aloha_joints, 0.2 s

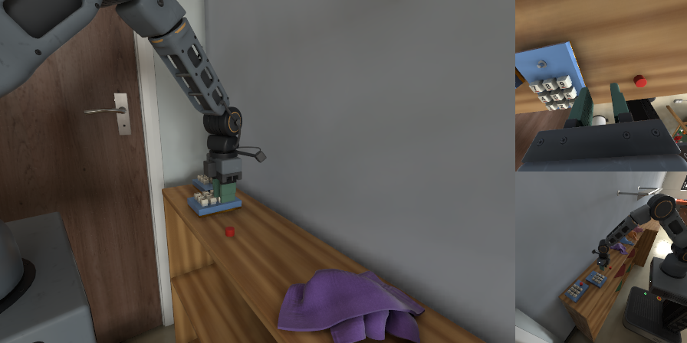R joints -17 39 99 1 41 25, 515 142 72, 1 1 -100, -14 -99 -1, 30. Torso joints 464. Base. Camera 164 -386 318, 63 72 -28, 75 -66 2
[-0.301, 0.682, 1.736, 0.010, 0.715, 0.433, 0.32, 0.464, 0.000, 0.000, 0.000]

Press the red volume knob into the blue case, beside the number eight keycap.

[-0.195, 0.628, 1.875, 0.005, 0.636, 0.330, 0.32, 0.464, 0.000, 0.000, 0.000]
